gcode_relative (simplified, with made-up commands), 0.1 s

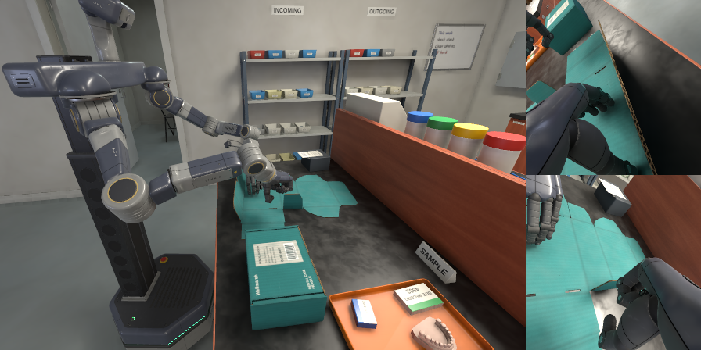R 593 -169 910, 8 10 -99, 59 79 13, 4, tips 17 24 106, 21 42 63, 6 44 75, -10 40 67, -21 39 60. L 484 41 839, 0 0 -100, -14 99 0, 89, tips 15 5 125, 21 -99 125, 4 -99 126, -12 -100 122, -28 -99 105. Base. Camera 568 -870 1337, -3 90 -44, 100 2 -2

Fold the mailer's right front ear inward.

T1 G91 G1 X-21.3 Y-2.1 Z4.1 A-0.4 B0.3 C-3.1 S4.2
T2 G91 G1 X-1.8 Y-0.1 Z-2.5 A0.1 B-1.8 C-0.3 S89.4
